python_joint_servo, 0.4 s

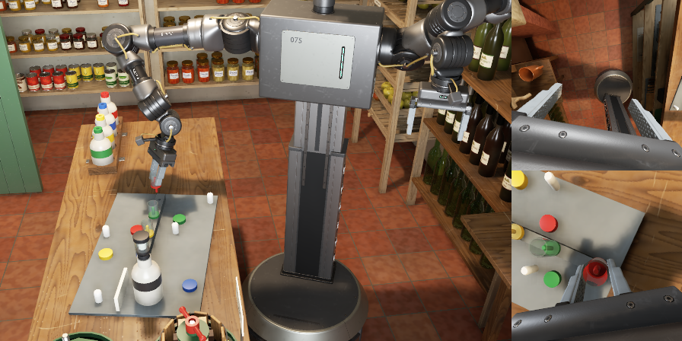R joints 67 83 -122 129 -35 -52 159, 273 -498 111, 25 -23 -94, -67 -74 0, 35. L joints -31 137 47 120 -72 36 156, 431 344 503, 0 0 -100, 0 -100 0, 110. Torso joints 887. Base. Camera 1708 202 1187, -81 -20 -55, -24 97 1
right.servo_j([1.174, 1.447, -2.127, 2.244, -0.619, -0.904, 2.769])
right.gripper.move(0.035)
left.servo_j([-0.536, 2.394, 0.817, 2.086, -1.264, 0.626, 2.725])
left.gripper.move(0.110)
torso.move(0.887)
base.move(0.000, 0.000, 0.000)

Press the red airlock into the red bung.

right.servo_j([1.135, 1.775, -2.120, 2.271, -0.457, -0.780, 2.509])
right.gripper.move(0.022)
left.servo_j([-0.537, 2.393, 0.815, 2.084, -1.264, 0.626, 2.721])
